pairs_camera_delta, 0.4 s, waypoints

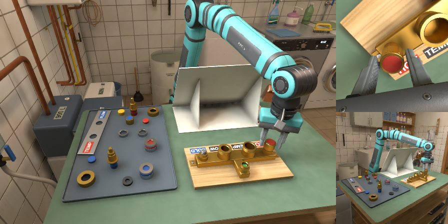R 337 102 689, 1 82 58, -96 -16 24, 41. Base. Camera 1392, 0 -82 -58

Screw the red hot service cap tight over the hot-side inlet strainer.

position x=+0 y=+0 z=+0 rotation rx=-0.1 ry=-20.2 rz=-13.9 | base forward=+0 left=+0 turn_left=+0.0
